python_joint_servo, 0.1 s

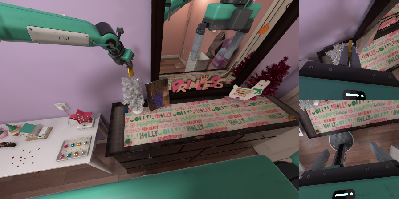R joints 154 50 -119 111 -47 99 -126, 428 -261 560, 0 0 -100, 0 -100 0, 110. L joints 126 22 -121 95 -79 44 -141, 684 18 416, 49 -31 -82, -54 -84 0, 8. Torso joints 804. Camera 135 -13 696, 68 -10 -73, -15 -99 0
right.servo_j([2.683, 0.877, -2.079, 1.946, -0.821, 1.719, -2.196])
right.gripper.move(0.110)
left.servo_j([2.205, 0.382, -2.112, 1.663, -1.378, 0.765, -2.463])
left.gripper.move(0.008)
torso.move(0.804)

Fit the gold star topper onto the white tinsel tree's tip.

left.servo_j([2.199, 0.381, -2.117, 1.665, -1.388, 0.757, -2.456])
left.gripper.move(0.000)
